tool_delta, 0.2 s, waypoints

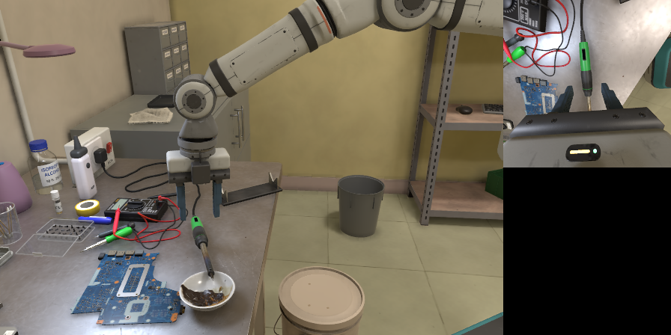R -113 378 676, -5 100 -3, 97 6 25, 54. Camera 452, -1 39 92, 100 3 0

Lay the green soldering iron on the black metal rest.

R500500516500500500492
